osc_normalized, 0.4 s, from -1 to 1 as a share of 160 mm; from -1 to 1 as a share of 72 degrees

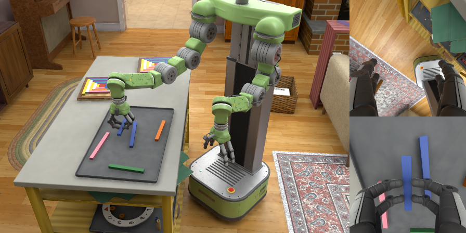R 671 -193 854, 1 1 -100, -59 81 0, 13, tips 18 -15 129, 18 14 129, -18 14 130, -18 -14 130. L 473 257 833, 0 0 -100, -19 -98 0, 126, tips 18 74 147, 18 -74 147, -18 -74 147, -18 74 147. Base. Camera 1422 966 1848, -57 -59 -57, -71 70 -2

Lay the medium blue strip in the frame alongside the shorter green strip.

[-0.282, -0.498, 0.166, -0.005, 0.000, 0.027, 1.00, 0.000, 0.008, 0.000, 0.000, -0.007, -0.003, 0.000, -0.011, -0.004, 0.000, 0.006, -0.003, 0.000, 0.000, 0.000, 0.000, 0.000, 0.000, -1.00, 0.000, 0.000, 0.000, 0.000, 0.000, 0.000, 0.000, 0.000, 0.000, 0.000, 0.000, 0.000, 0.000, 0.000, 0.000]
